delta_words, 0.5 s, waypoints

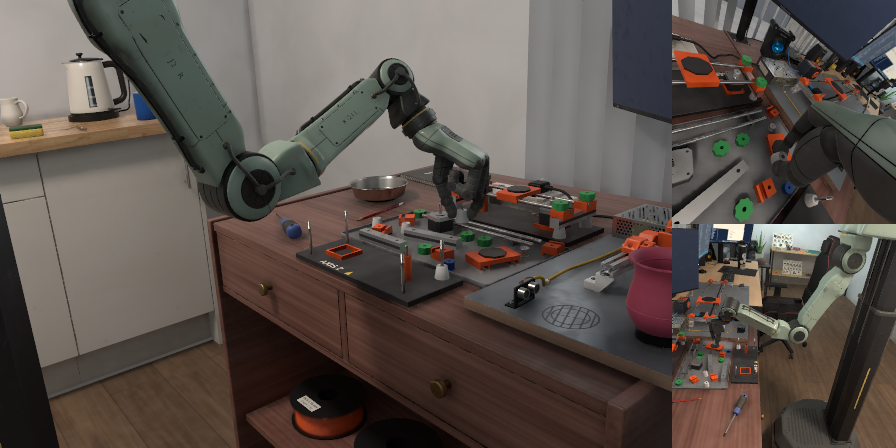R 210 318 1070, 0 100 0, 92 0 -39, 5, tips 19 39 148, 21 72 150, 8 53 76, -14 51 68. Base. Camera 412, -2 30 96, 100 6 0

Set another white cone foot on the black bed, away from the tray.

R left 64 up 16 near 85 tipaway 0 close 5t502516496i503485495m500501499r500500500 B500500500
